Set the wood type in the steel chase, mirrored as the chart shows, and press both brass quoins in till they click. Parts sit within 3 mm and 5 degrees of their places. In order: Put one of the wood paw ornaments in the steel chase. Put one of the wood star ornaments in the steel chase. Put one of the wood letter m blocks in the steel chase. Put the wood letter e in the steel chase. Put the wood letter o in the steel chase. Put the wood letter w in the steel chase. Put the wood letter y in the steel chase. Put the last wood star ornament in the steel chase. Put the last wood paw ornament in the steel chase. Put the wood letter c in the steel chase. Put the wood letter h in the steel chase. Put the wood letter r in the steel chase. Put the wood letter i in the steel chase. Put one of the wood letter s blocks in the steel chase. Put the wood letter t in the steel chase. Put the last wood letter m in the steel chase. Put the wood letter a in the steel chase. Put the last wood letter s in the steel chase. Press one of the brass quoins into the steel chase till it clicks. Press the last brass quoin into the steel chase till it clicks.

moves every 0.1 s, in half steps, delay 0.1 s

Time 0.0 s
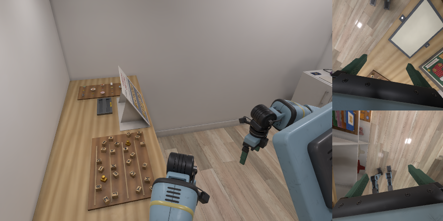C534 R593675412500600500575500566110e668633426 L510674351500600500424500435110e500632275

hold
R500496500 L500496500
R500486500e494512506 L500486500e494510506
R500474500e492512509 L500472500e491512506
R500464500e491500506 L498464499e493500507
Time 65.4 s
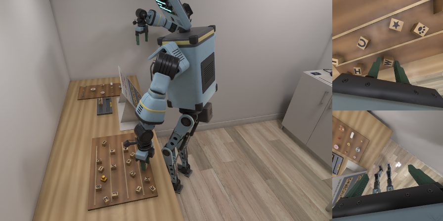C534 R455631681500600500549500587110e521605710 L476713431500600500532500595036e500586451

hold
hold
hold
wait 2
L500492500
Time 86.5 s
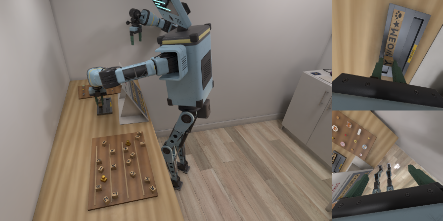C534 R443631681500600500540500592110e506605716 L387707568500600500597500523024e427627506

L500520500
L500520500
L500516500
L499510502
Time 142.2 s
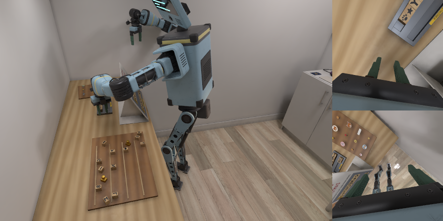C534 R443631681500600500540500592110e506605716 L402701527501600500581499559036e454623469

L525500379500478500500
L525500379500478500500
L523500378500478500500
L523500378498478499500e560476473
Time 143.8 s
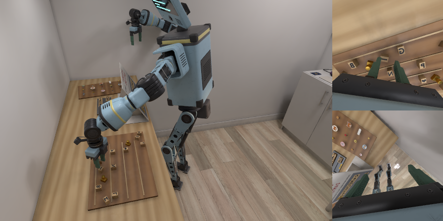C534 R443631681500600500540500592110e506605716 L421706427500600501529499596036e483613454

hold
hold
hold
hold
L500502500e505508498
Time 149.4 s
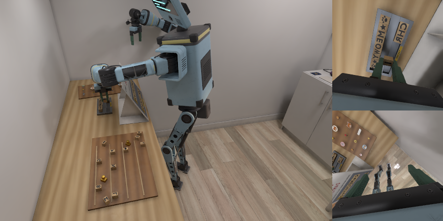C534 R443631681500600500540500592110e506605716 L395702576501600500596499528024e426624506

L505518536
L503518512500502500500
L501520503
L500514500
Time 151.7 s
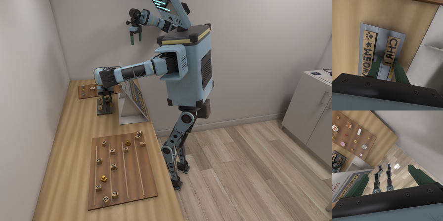C534 R443631681500600500540500592110e506605716 L396712584501600500597499523036e424631517

L500498500
L500484500
L499466497
L498454490500498500500
L496450476500494500500
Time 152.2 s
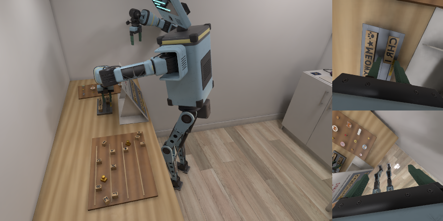C534 R443631681500600500540500592110e506605716 L396707584501600500597499524036e424628514

L492464443500486500500
L493484410500476500500
L506496387500470500500
L521500379500468500500e549484399
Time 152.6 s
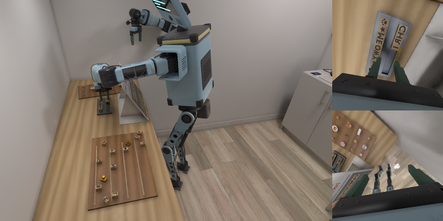C534 R443631681500600500540500592110e506605716 L395701569500600500593500537036e429624498

L529500376500468500500
L529500376500466500500
L529502376498466499500
L527500375498468499500
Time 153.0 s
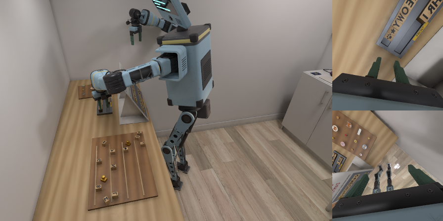C534 R443631681500600500540500592110e506605716 L400701541500600501581500559036e444622477

L527500375499468497500
L528500378501468498500
L528500378500466500500
L527500375498466499500
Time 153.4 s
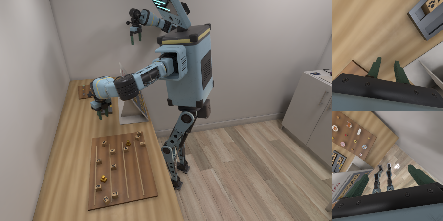C534 R443631681500600500540500592110e506605716 L406701514500600501563499578036e463619462

L527504375498468499500
L527508375500468500500e573492469
L527514384500470500500
L522518400500474500500
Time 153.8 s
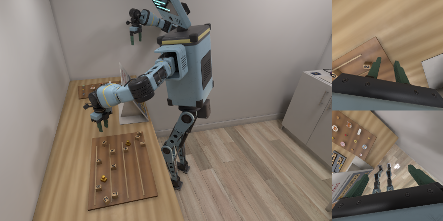C534 R443631681500600500540500592110e506605716 L412703486500600501542499591036e478616455

L515518432498482499500
L508514466498490499500
L502506487
L500502496
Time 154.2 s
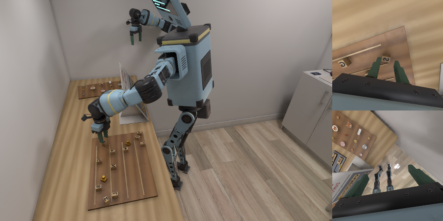C534 R443631681500600500540500592110e506605716 L415706474501600501531499595036e481616454

hold
hold
L503510499
L505520498
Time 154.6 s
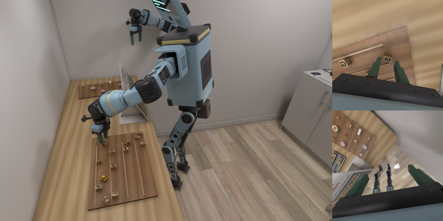C534 R443631681500600500540500592110e506605716 L415707473501600500531499595036e481616454

L504526497
L500524500
L499516502
L500508500
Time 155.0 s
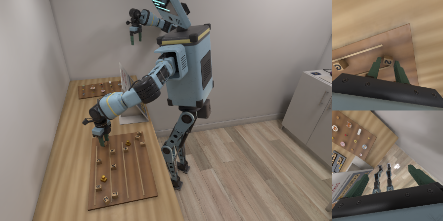C534 R443631681500600500540500592110e506605716 L415712473501600500531499595036e479616455

hold
hold
L500500500500500500482
hold
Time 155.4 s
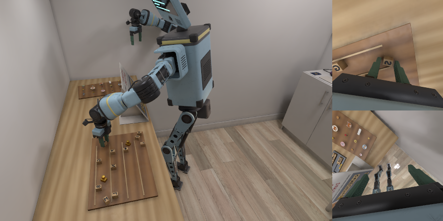C534 R443631681500600500540500592110e506605716 L415712473501600500531500595036e479616455

hold
hold
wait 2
L500482500
L499464502
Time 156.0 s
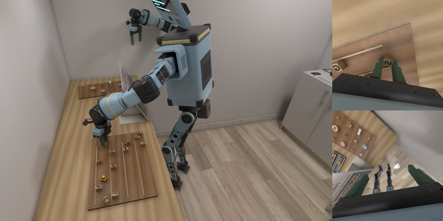C534 R443631681500600500540500592110e506605716 L415711473501600500531500595024e480616455

L498450508500502500500e523500493
L495448524500508500500
L487464554500516500500
L481484586500524500500
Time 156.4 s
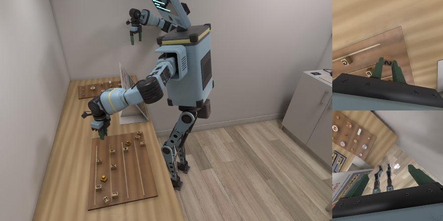C534 R443631681500600500540500592110e506605716 L414701476500600500535500594024e483616454

L475496606500528500500
L472500618500532500500
L473502620500532500500
L474500618502532501500
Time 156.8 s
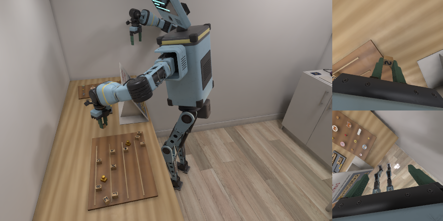C534 R443631681500600500540500592110e506605716 L409700501500600500555500583024e471617458

L474500618503534499500
L473500620500534500500e418510556
L473500620500532500500e418510565
L472498618502532501500e420508573
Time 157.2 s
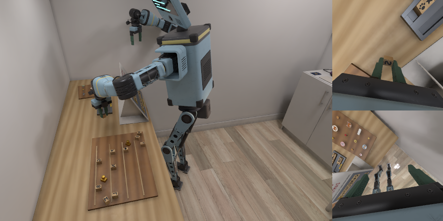C534 R443631681500600500540500592110e506605716 L404700527500600500575500567024e453620469

L475502617500532500500
L471500619502532501500
L473504620502534501500
L477508617500532500500
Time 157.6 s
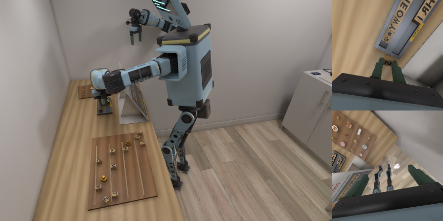C534 R443631681500600500540500592110e506605716 L397700557500600500590499543024e433623491

L492516609500530500500
L504520597502528501500
L506520565502518501500
L506516534502508501500e490502531
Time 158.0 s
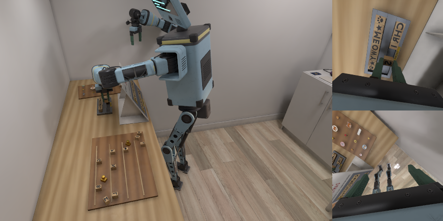C534 R443631681500600500540500592110e506605716 L397704577501600500597499525024e426626506

L504518511e496502513
L501518503500502500500
L501514498
hold
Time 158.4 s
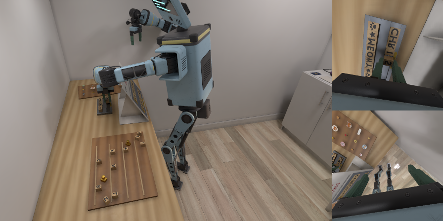C534 R443631681500600500540500592110e506605716 L397708579501600500597499523024e425628511

hold
hold
L499504502
L498510504500498500500
L499514502
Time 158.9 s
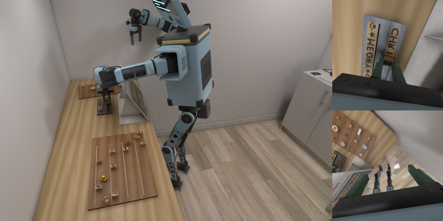C534 R443631681500600500540500592110e506605716 L397708579501600500597499523024e425628511

L499516502
L501516503
L502512501
L499512502
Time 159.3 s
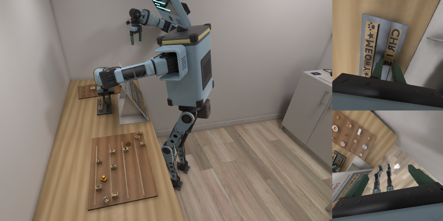C534 R443631681500600500540500592110e506605716 L397711580500600500597499524024e425630512

hold
hold
hold
L499500502500500500512
hold
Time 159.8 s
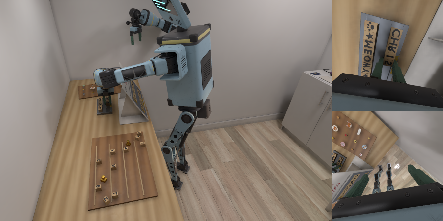C534 R443631681500600500540500592110e506605716 L397712580501600500597499524024e425630512

hold
hold
L501490498
L501474498
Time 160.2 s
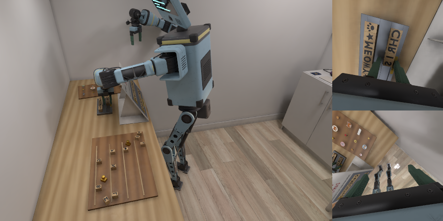C534 R443631681500600500540500592110e506605716 L397712580501600500597499524036e425630513

L498460495500496500500
L495450487500490500500
L494456462500476500500
L493476423500454500500
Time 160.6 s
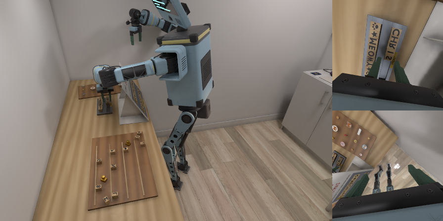C534 R443631681500600500540500592110e506605716 L397704579500600500596500527036e425627510

L501492396500436500500
L515498381500426500500
L527500375500422500500
L531500373498422499500e568482406
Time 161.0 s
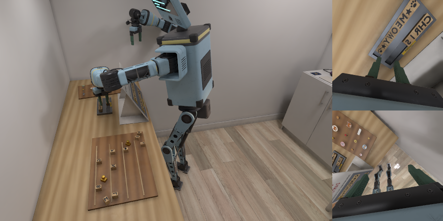C534 R443631681500600500540500592110e506605716 L398701554500600501570499572036e437624486

L532500373498422499500
L531500377500420500500
L531500377500422500500
L533500376498422499500
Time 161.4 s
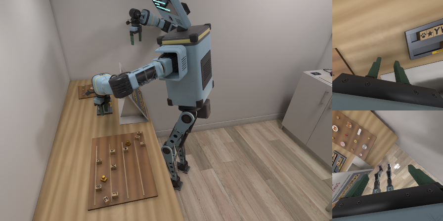C534 R443631681500600500540500592110e506605716 L404701526500600501516499599036e455620468

L545500380498422499500
L563500388500422500500
L582500404500422500500
L597500423498422499500e614480462
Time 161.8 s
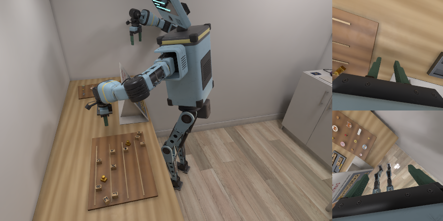C534 R443631681500600500540500592110e506605716 L414701503500600501464499593036e471617458

L609498435498422499500e620482472
L615498442500420500500e627478481
L616502445500422500500e625474494
L617504446501422498500e624474505
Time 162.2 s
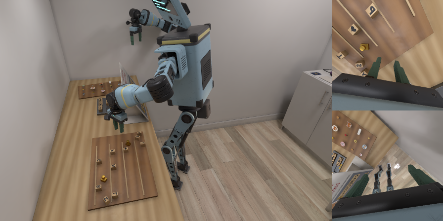C534 R443631681500600500540500592110e506605716 L437701487500600500417500555036e498612452

L612510448501424498500e620478514
L603516452500430500500e608482521
L579520465498448499500e573486520
L548516479498468499500e534486512
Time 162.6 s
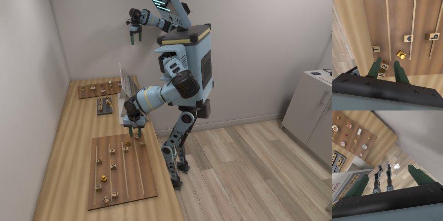C534 R443631681500600500540500592110e506605716 L464704474500600500400500496036e528606455

L520510490500486500500e509488504
hold
L501500498501500498500
hold
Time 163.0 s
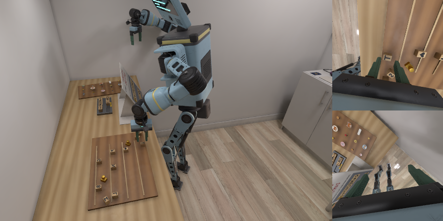C534 R443631681500600500540500592110e506605716 L468706472500600500401500486036e529605456

hold
L501512498500498500500
L504522497e482498496
L503526499e474494494
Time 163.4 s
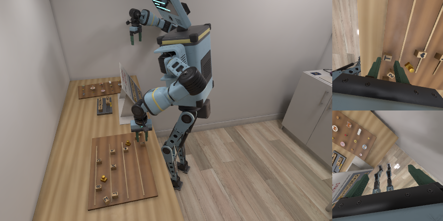C534 R443631681500600500540500592110e506605716 L468708472500600501401500485036e527605455

L502524501e476498495
L500516500e485500495
L501508498
hold
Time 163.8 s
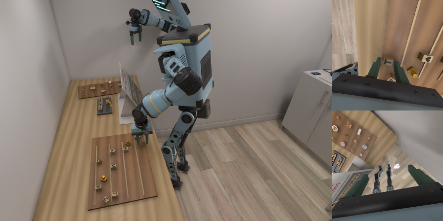C534 R443631681500600500540500592110e506605716 L469712472500600501401500485036e524604454

hold
L497500501500500500482
hold
L500500500
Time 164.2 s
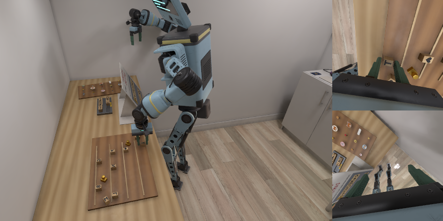C534 R443631681500600500540500592110e506605716 L469712472500600500401501485024e523605454

hold
hold
hold
L500482500
L497464501
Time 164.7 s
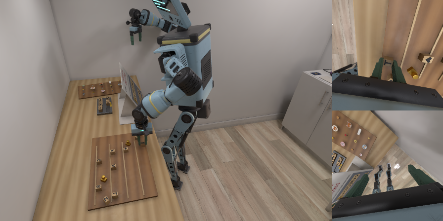C534 R443631681500600500540500592110e506605716 L469711472500600501401500485024e524604455

L491450505500506500500
L480446510500516500500
L449464522500536500500e466498492
L419486539500556500500e425518481
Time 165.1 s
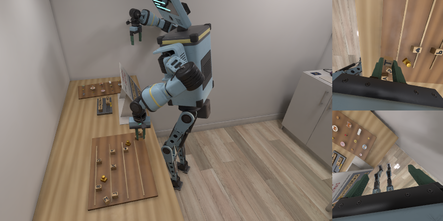C534 R443631681500600500540500592110e506605716 L463700475500600500400500499024e523600455

L398498546500568500500e396528481
L389500551500576500500e384534486
L387500554500578500500e383536494
L388500552500578500500e384538506
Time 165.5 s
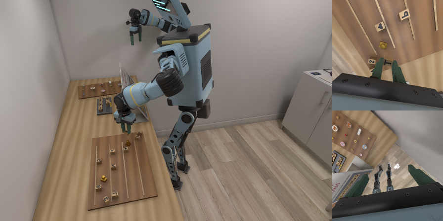C534 R443631681500600500540500592110e506605716 L439700486501600500415500553024e498607452

L389502555500580500500e386538516
L391500560499580502500e390538525
L402500575501578503500
L417502589502578501500
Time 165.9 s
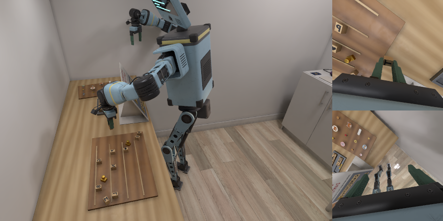C534 R443631681500600500540500592110e506605716 L418700498500600500454500589024e479613455

L437500603500580500500
L451500614500580500500
L462500619500580500500
L469500618502578501500e419520565
